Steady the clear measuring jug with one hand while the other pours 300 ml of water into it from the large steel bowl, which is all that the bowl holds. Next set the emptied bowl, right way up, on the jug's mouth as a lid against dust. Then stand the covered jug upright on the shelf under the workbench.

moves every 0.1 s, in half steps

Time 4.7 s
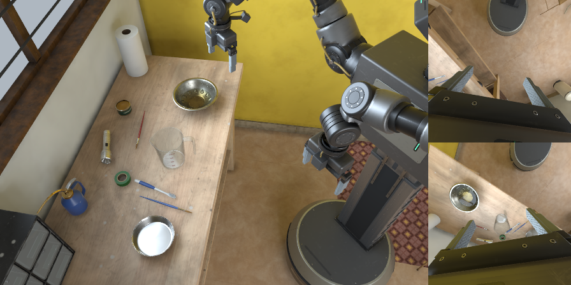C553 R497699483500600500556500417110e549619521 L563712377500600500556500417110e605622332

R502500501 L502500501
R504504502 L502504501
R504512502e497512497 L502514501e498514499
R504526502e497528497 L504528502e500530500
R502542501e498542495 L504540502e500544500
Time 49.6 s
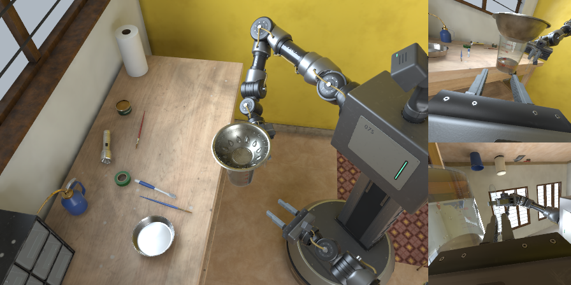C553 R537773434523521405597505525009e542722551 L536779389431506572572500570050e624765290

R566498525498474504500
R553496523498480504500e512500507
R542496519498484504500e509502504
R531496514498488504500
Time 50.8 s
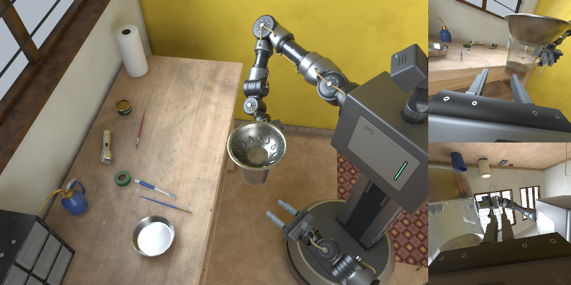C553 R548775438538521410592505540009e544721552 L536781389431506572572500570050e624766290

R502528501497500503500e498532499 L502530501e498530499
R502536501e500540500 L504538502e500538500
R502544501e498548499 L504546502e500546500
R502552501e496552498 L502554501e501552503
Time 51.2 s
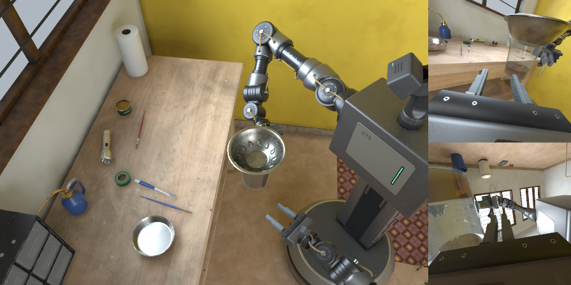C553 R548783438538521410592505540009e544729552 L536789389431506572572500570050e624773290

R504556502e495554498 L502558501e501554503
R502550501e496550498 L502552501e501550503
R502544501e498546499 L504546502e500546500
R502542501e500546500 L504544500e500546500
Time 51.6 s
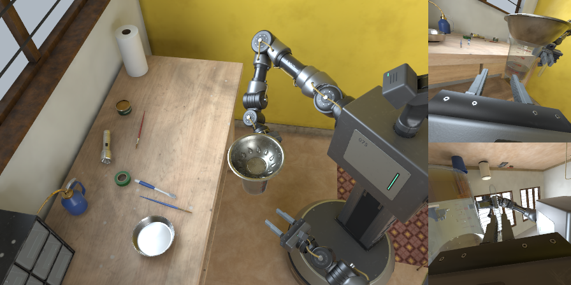C553 R548793438538521410592505540009e543738552 L536799389431506572572500569050e624783291

R504542502e500546500 L503544499e500546500
R502540501e500544500 L503542499e500544500
R502542501e498546499 L502544501e497544501
R502542501e500546500 L504544502e498544499
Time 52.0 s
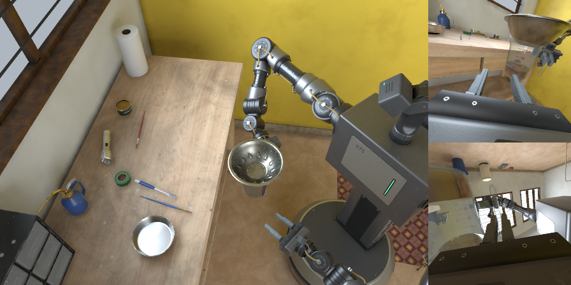C553 R548802438538521410592505540009e543747552 L536808389431506572572500570050e624791291

R502546501e500548500 L502548501e497548501
R502546501e500550500 L502548501e500550500
R502546501e500550500 L502548501e500550500
R502544501e500550500 L502546501e500548500
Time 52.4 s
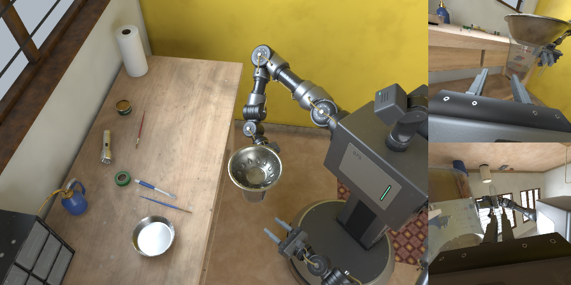C553 R548811438538521410592505540009e543756552 L536817389431506572572500570050e624801291

R504548502e498550499 L504550502e500548500
R504546502e498548499 L504548502e500548500
R502546501e498548499 L502548501e500548500
R502542501e500548500 L502544501e500546500
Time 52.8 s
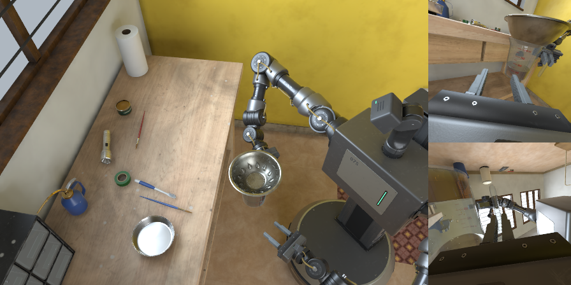C553 R548821438538521410592505540009e543766552 L536826389431506572572500570050e624810291

R502540501e500546500 L502542501e500544500
R502540501e498544499 L502544501e500544500
R502540501e500544500 L502542501e498542499
R502544501e498548499 L502548501e500546500
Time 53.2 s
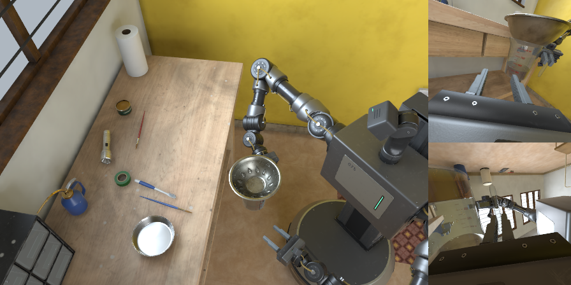C553 R548829438538521410592505540009e543774552 L536835389431506572572500570050e624819291

R502540501e500546500 L502542501e500544500
R502542501e498546499 L502544501e500546500
R502542501e498546499 L503544499e500544500
R502542501e498546499 L503544499e500544500
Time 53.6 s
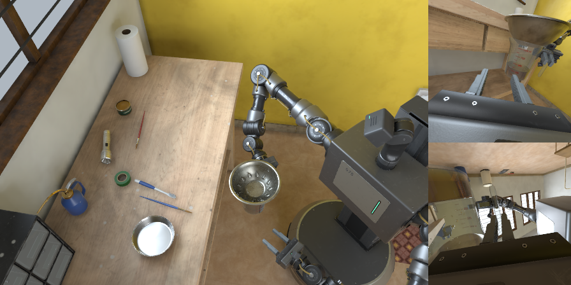C553 R548837438538521410592505540009e543783552 L536843389431506572572500570050e624827291

R500542500e498544499 L502544501e500544500
R502540501e500544500 L502542501e498544499
R502540501e502546501 L502542501e498544499
R502534501e504544502 L502536501e499540497
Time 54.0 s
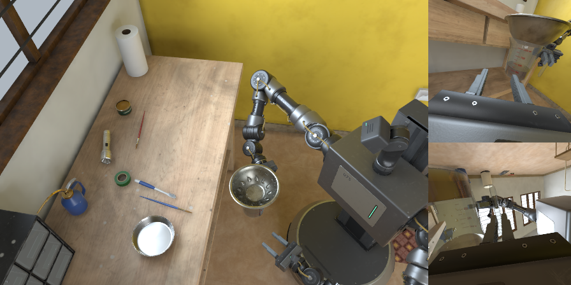C553 R548846438538521410592505540009e544791552 L536852389431506572572500570050e624836291

R502528501e504538502 L504528502e499534497
R502516501e502526501 L502518501e498524499
R502508501 L502510501e498512499
Le500502500
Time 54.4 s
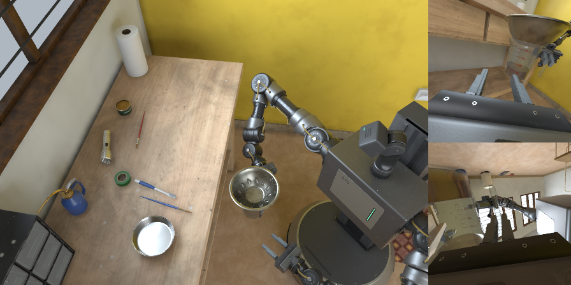C553 R548849438538521410592505540009e544797552 L536855389431506572572500570050e624841290

hold
hold
hold
hold
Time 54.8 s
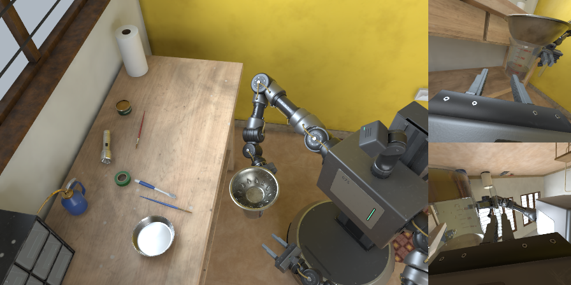C553 R548849438538521410592505540009e544797552 L536855389431506572572500570050e624840290

R502506501
R500516500498504505500
R499530502498506504500
R497542501498510504500
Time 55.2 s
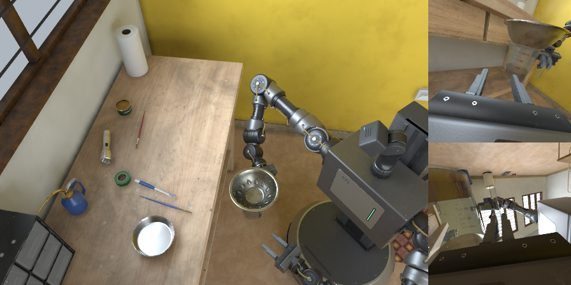C553 R548853438536521409593505537009e543798552 L536855389431506572572500570050e624840290

R497560503498512504500
R495572502498514504500
R495586502499516502500
R494594504499518502500
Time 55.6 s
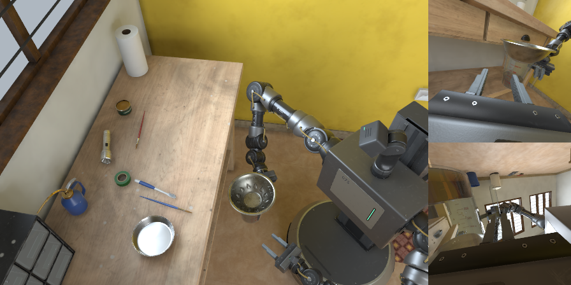C553 R546868438526520406596505528010e539804549 L536855389431506572572500570050e624840290

R491600505498520504500
R489600504498520504500
R487598505498518504500
R485598504499518502500
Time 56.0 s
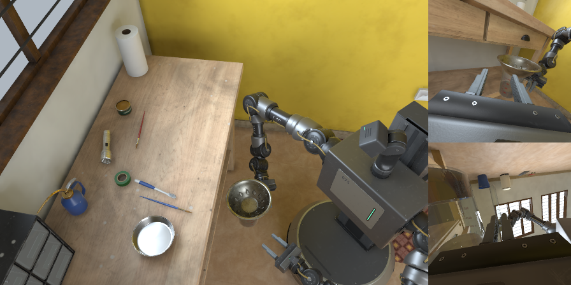C553 R544888439514520403599505515010e535817543 L536855389431506572572500570050e624840290

R480596506501520503500
R478598506501520503500
R475598507500520504500
R473594506498518504500e505582463
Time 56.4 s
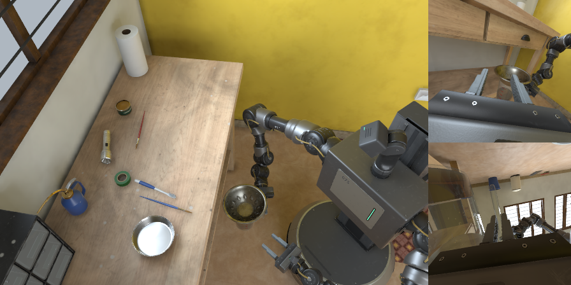C553 R539907440501520402600505502010e534832538 L536855389431506572572500570050e624840290

R468588508498520504500
R461578509500520504500
R451566511500520504500
R442554514500520504500
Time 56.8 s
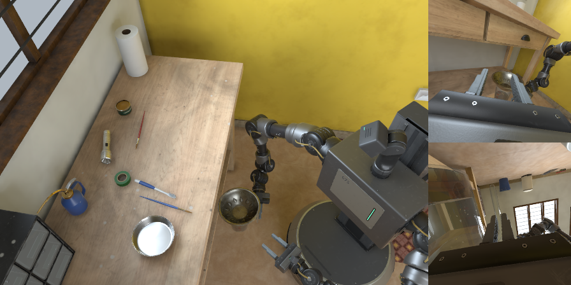C553 R532922442489520403599504489010e537846532 L536855389431506572572500570050e624841290

R430540515500520504500
R423528516500522504500
R416516517500522504500
R413512518500522504500
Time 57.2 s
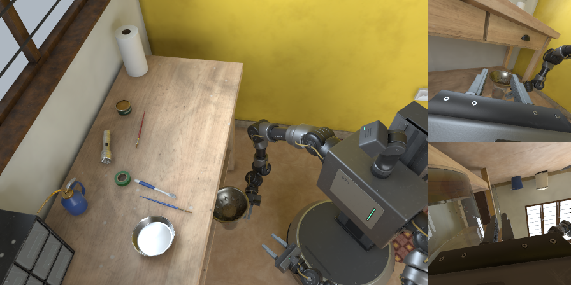C553 R517928445475520405597504476010e540852529 L536855389431506572572500570050e624841290

R410508520500520504500
R410508520500520504500
R409506519500520504500e494514480
R410506520502522505500
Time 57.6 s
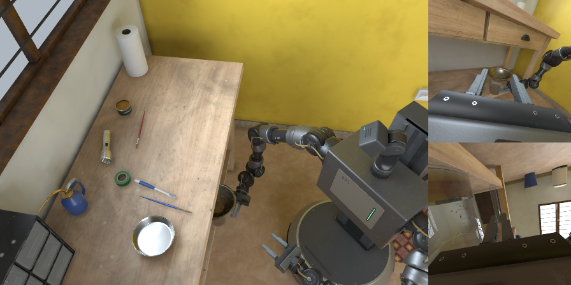C553 R500930449463520409593503463010e540855526 L536855389431506572572500570050e624841290

R410506520502522505500
R412508520500522504500
R415508519500520504500
R423510516500518504500
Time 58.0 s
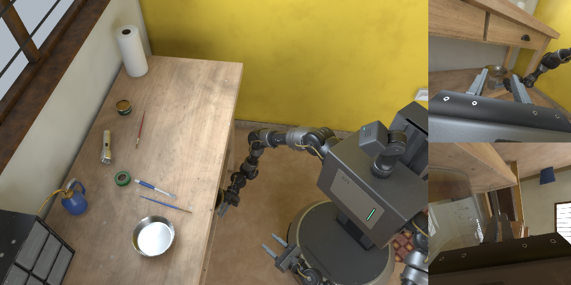C553 R483932452451520415587503451010e540860522 L536855389431506572572500570050e624841290

R434510517502516505500
R446512513502512505500
R460514511502510505500
R473516506
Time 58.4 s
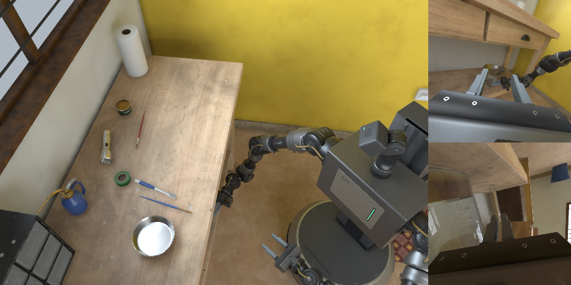C553 R473935455445519419583504444010e541865516 L536855389431506572572500570050e624841290

R488516503503504503500
R495514502
R499510502
R500508500502500505500
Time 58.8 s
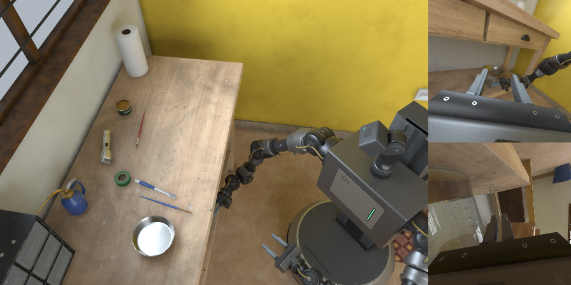C553 R472938455444520420582503444010e543868512 L536855389431506572572500570050e624841290

R499504502
R501502503
R502500501503500503500
hold
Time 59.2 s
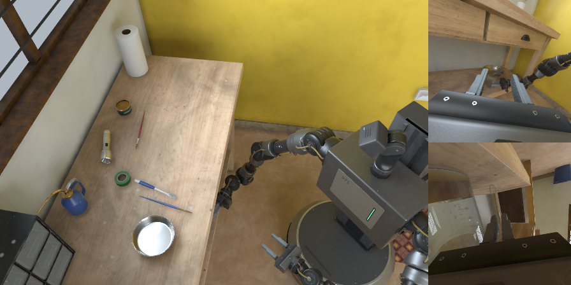C553 R472939455444520420582504443010e544870511 L536855389431506572572500570050e624841290

R500496500
hold
hold
hold
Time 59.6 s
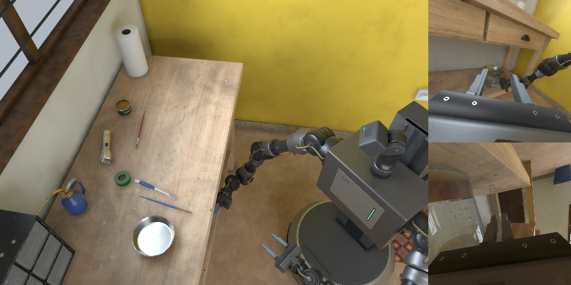C553 R472939455444521420582504443010e543870511 L536855389431506572572500570050e624841290

hold
R500494500
hold
hold
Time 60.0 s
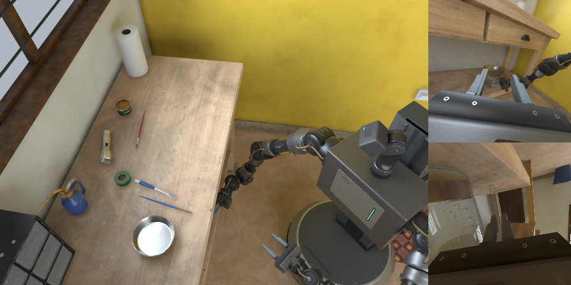C553 R472939455444521420582504443010e543869511 L536855389431506572572500570050e624841290

hold
R500498500502500501518
hold
hold
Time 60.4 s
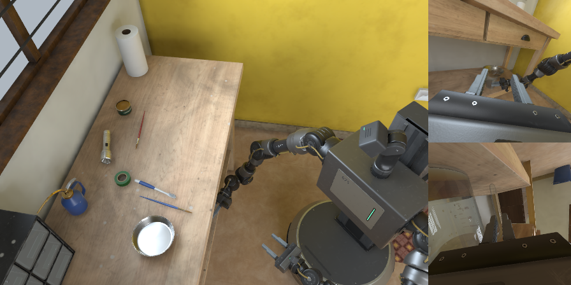C553 R472939455444521420582504443019e543869512 L536855389431506572572500570050e624841290

hold
hold
hold
hold
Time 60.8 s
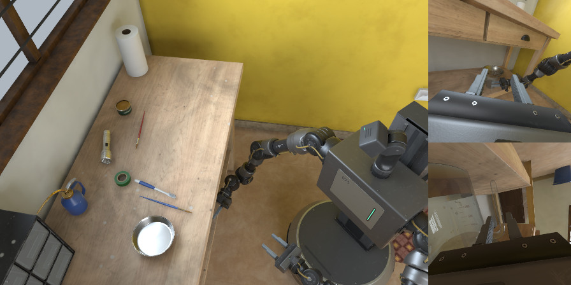C553 R472939455444521420582505443028e543869512 L536855389431506572572500570050e624841290

R505500504
R509498510
R514494522
R521492531
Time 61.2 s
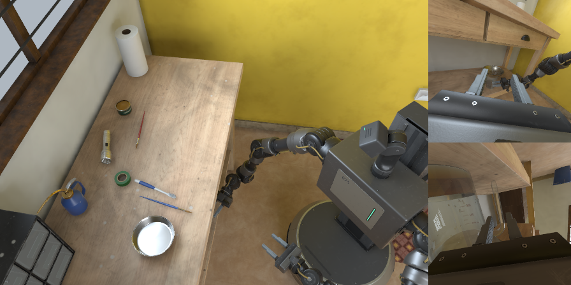C553 R473938458444521420582505443028e543868514 L536855389431506572572500570050e624841290

R532488542
R539486550
R543484561e514478543
R546482564e516480542
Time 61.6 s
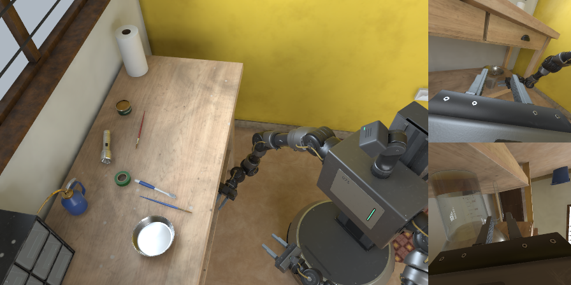C553 R481936468444521420582505443028e546864522 L536855389431506572572500570050e624841290

R546482564e517480540
R543484556
R532488542
R520492529
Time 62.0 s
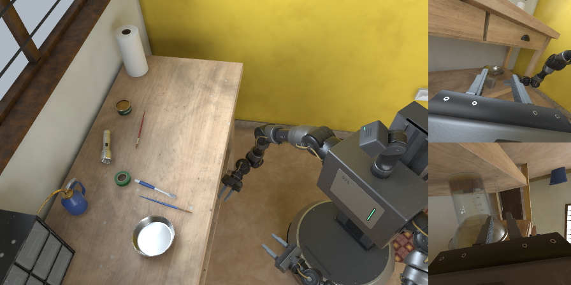C553 R488933478444521420582505443028e549860529 L536855389431506572572500570050e624841290

R511496514
hold
R500500500
hold
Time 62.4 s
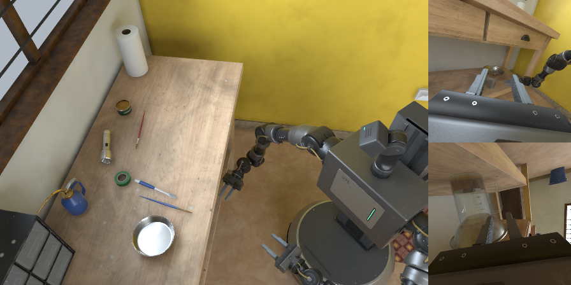C553 R489933479444521420582505443028e550859530 L536855389431506572572500570050e624841290

hold
hold
hold
hold
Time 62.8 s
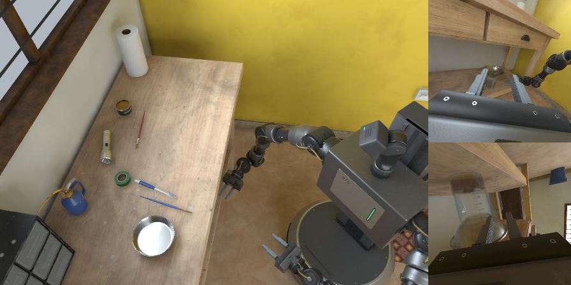C553 R489933479444521420582505443028e550860530 L536855389431506572572500570050e624841290

hold
hold
hold
hold
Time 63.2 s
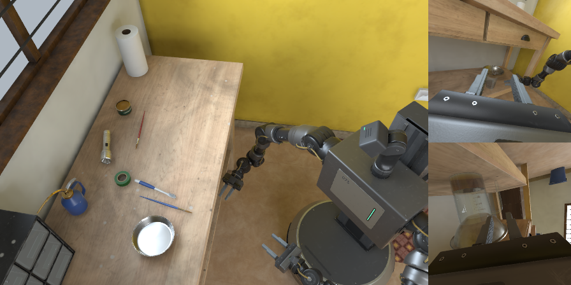C553 R489933479444521420582505443028e550860530 L536855389431506572572500570050e624841290

hold
hold
hold
hold
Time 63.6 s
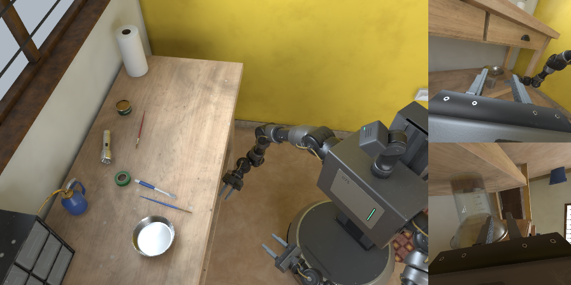C553 R489933479444521420582505443028e550860530 L536855389431506572572500570050e624841290

done
